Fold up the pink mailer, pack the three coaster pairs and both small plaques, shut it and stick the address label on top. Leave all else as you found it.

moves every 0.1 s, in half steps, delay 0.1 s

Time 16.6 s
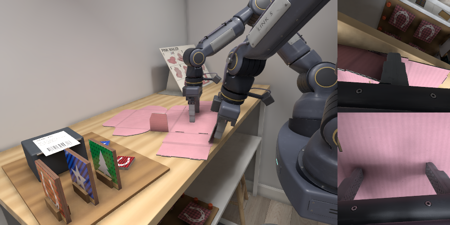C520 R519580451499600500471500404100e584483473 L527574396478595524473518405000e564467329

L462482558
L484482565
L501482565
L519488560
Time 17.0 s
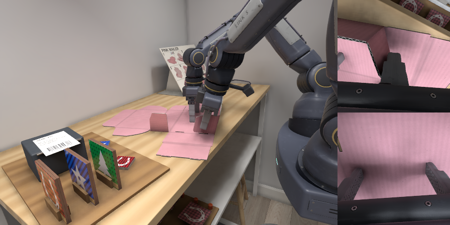C520 R519580451499600500471500404100e585483473 L520571406478595524473517405000e558468335

L532494553
L541504545
L544512535
L541516525
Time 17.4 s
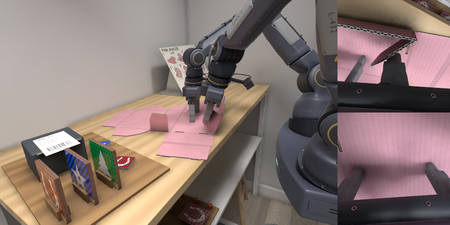C520 R519580451499600500471500404100e584483473 L527570418478595524473517405000e556468344

L537516516
L525512507
L509504499
L475488485
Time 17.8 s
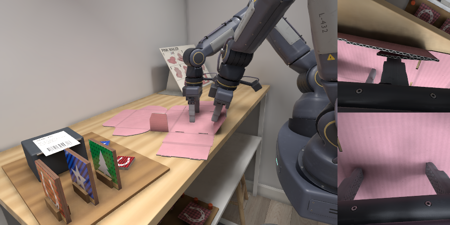C520 R519580451499600500471500404100e584483473 L533572421478595524473517405000e556467347

L446476471
L438478453
L452490441
L476502429
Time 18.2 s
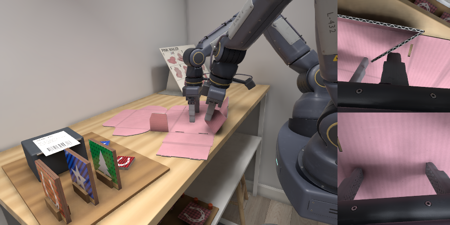C520 R519580451499600500471500404100e584483473 L525569415478595524473518405000e557468341

L493510427
L501510448
L501504477
hold
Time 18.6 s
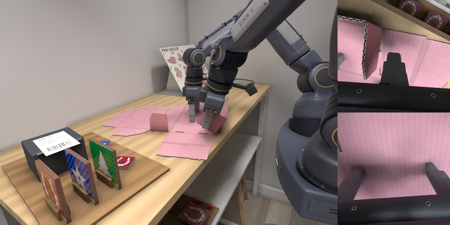C520 R519580451499600500471500404100e584483473 L522570402478594524473518405000e562467332

hold
hold
hold
L498500501
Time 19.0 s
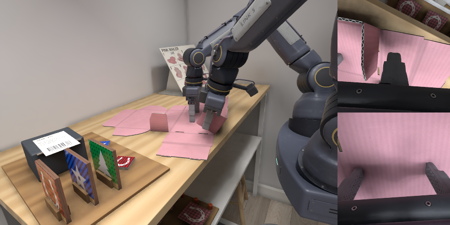C520 R519580451499600500471500404100e584483473 L522570401478595524473518405000e562467332

hold
L498500501
hold
hold
hold
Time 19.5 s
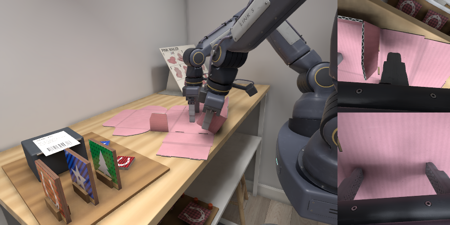C520 R519580451499600500471500404100e584483473 L521570402478595524473518405000e561467332

L490492490496520501500
L478484481490538500540
L469480480488548501540
L467482484488550501540
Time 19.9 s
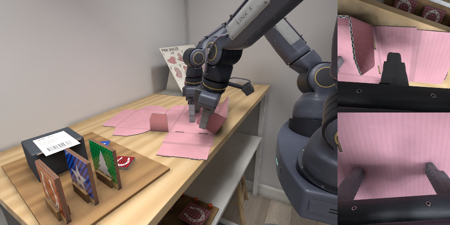C520 R519580451499600500471500404100e584483473 L518568399483596523453513413000e561468330

L464486491488550501540
L460492498488550501540
L460498508488548501540e453516513
L459502511488548501540
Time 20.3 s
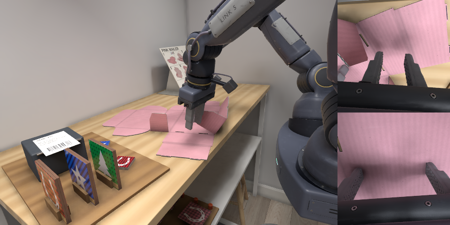C520 R519580451499600500471500404100e584483473 L511566398490597520428507431041e557469331

L460504513488550501540
L460502516489550502540
L461502517489548502533
L463504516488548501500
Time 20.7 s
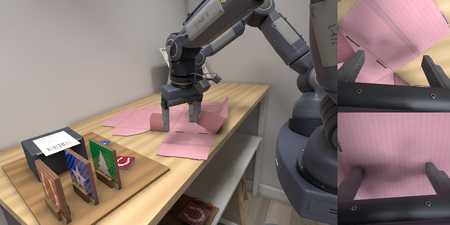C520 R519580451499600500471500404100e585483473 L502566401495599515409502460098e547473334

L463504516488548501500
L463504516488548501500
L463504516489548502500
L463504521489548502500
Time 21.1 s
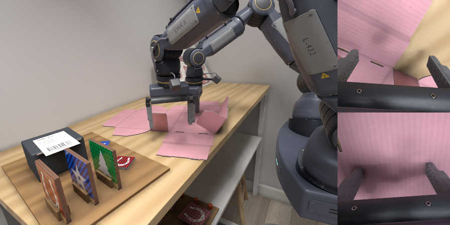C520 R519580451499600500471500404100e585483473 L493568404500600507400500498110e535480341

L468504524488546501500
L474506530488544501500
L485506535494528502500
L493506539498512501500
